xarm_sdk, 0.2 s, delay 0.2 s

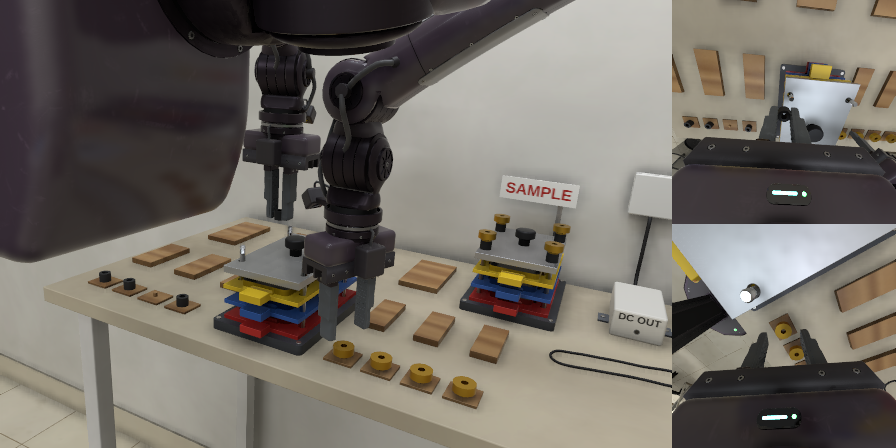R 355 -116 49, 0 0 -100, 93 -38 0, 46. L 474 65 141, 0 0 -100, 1 -100 0, 17. Base. Camera -201 -371 354, 86 43 -28, 46 -89 6
right.set_servo_cartesian([354.7, -115.7, 48.9, 179.9, 0.0, 67.7])
right.set_gripper_position(357)
left.set_servo_cartesian([473.9, 64.5, 141.0, 179.9, -0.2, 0.3])
left.set_gripper_position(131)
base.move(0.0, 0.0, 0.0)

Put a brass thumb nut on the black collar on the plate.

right.set_servo_cartesian([354.4, -116.1, 26.2, 179.9, 0.0, 67.7])
left.set_servo_cartesian([489.1, 54.7, 134.3, 179.9, -0.2, 0.3])
left.set_gripper_position(0)
base.move(0.2, 0.0, 0.0)
